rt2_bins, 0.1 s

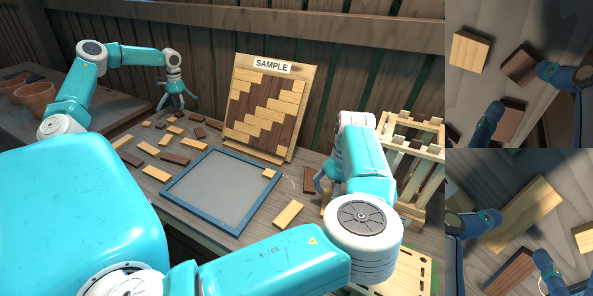R 594 -232 60, 0 0 -100, -50 86 0, 43, tips 0 -28 123, 96 0 108, 0 28 123, -96 0 108. L 516 507 54, 0 -1 -100, 3 100 -1, 43, tips 0 28 123, 96 0 108, 0 -28 123, -95 0 110. Base. Camera 84 -448 588, 45 65 -60, 81 -59 -4

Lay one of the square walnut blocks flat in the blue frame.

0 128 128 128 128 128 128 169 128 128 128 128 128 128 128 128 128 128 128 128 128 129 127 128 127 129 169 128 128 128 128 128 128 128 128 128 128 128 128 128 128 128
